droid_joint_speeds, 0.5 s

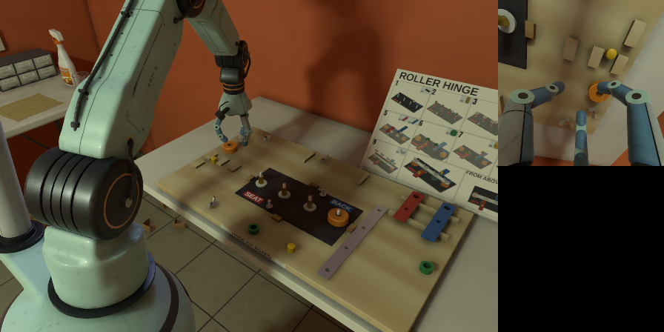R joints -21 40 86 -4 47 -51, 516 202 89, 0 -1 -100, 26 97 -1, 57, tips 0 -37 147, 31 18 146, -31 19 147. Torso joints 279. Base. Camera -188 -453 650, 62 54 -57, 64 -77 -4

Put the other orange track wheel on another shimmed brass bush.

[-0.11, 0.18, -0.20, -0.01, 0.03, 0.08, 0.60, 0.000, 0.000, 0.000, 0.000, 0.000, 0.000, 0.000, 0.000, 0.000, 0.000, 0.000, 0.000, 0.000]
